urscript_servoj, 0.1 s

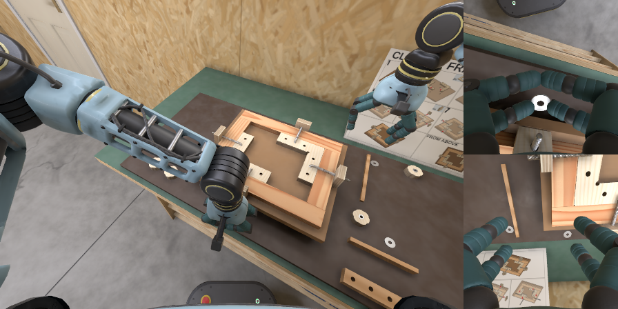R joints 111 67 -99 98 100 -99 -26, 469 -346 196, -1 0 -100, 53 85 0, 69, tips 19 -43 128, 19 43 128, -19 45 130, -19 -43 128. L joints 109 15 -114 125 95 -64 2, 291 6 51, 1 -1 -100, 23 97 0, 0, tips 19 6 108, 19 -7 108, -19 -14 109, -19 15 110. Torso joints 687. Base. Head 0 52. Camera 129 -3 530, 61 0 -79, 0 -100 0
servoj([1.9290, 1.1638, -1.7285, 1.7110, 1.7380, -1.7233, -0.4582]) # right
rq_move(97) # right
set_thumb([0.019, -0.043, 0.128]) # right
set_index([0.019, 0.043, 0.128]) # right
set_middle([-0.019, 0.045, 0.130]) # right
set_ring([-0.019, -0.043, 0.128]) # right
servoj([1.9070, 0.2593, -1.9973, 2.1819, 1.6510, -1.1099, 0.0357]) # left
rq_move(255) # left
set_thumb([0.019, 0.006, 0.108]) # left
set_index([0.019, -0.007, 0.108]) # left
set_middle([-0.019, -0.014, 0.109]) # left
set_ring([-0.019, 0.015, 0.110]) # left
set_torso([0.687])
set_base([0.000, 0.000, 0.0000])
set_head([-0.0007, 0.9071])

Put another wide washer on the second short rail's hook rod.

servoj([1.9360, 1.1305, -1.7556, 1.6634, 1.7316, -1.7012, -0.0770]) # right
rq_move(157) # right
set_thumb([0.019, -0.028, 0.112]) # right
set_index([0.019, 0.028, 0.112]) # right
set_middle([-0.019, 0.029, 0.113]) # right
set_ring([-0.019, -0.028, 0.112]) # right
servoj([2.0043, 0.4994, -1.9885, 2.2582, 1.7462, -1.1879, -0.1198]) # left
set_index([0.019, -0.005, 0.107]) # left
set_middle([-0.019, -0.010, 0.107]) # left
set_ring([-0.019, 0.011, 0.107]) # left
set_torso([0.685])
set_base([0.000, 0.000, -0.0002])
set_head([0.0008, 0.9078])
